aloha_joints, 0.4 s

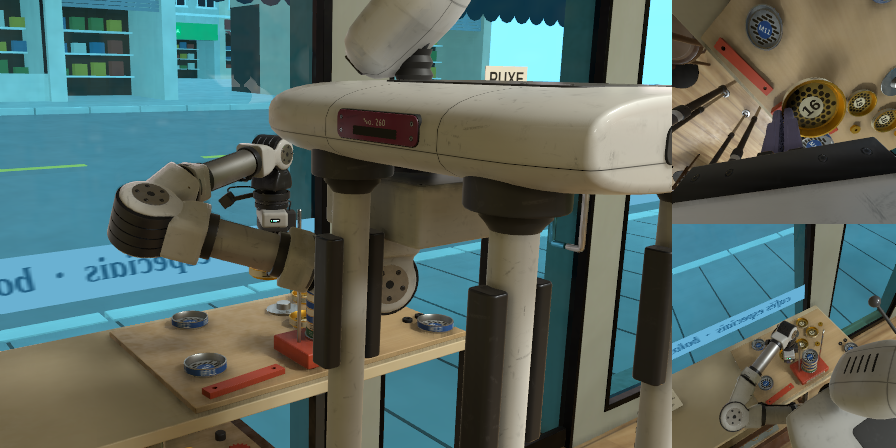R joints -72 104 66 134 64 97 48, 551 7 206, 1 0 -100, 91 -41 1, 3. Torso joints 690. Base. Camera -591 682 583, 79 -57 -21, -58 -81 1
[-1.253, 1.809, 1.150, 2.332, 1.114, 1.695, 0.832, 0.03, 0.690, 0.000, 0.000, 0.000]

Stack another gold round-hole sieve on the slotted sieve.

[-1.078, 1.976, 1.108, 2.157, 0.981, 1.696, 0.611, 0.00, 0.690, 0.000, 0.000, 0.000]
